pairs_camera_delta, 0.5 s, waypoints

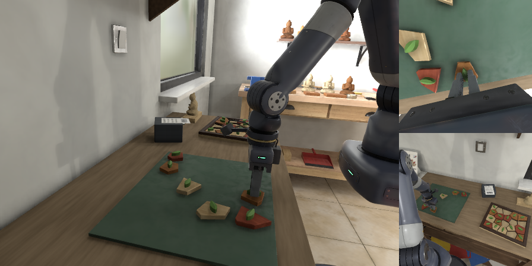R 135 136 608, -5 95 31, 17 -29 94, 14. Base. Camera 344, 5 -95 -30

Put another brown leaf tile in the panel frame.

position x=+1 y=-8 z=-3 grip=-14 | base forward=+0 left=+0 turn_left=+0.0
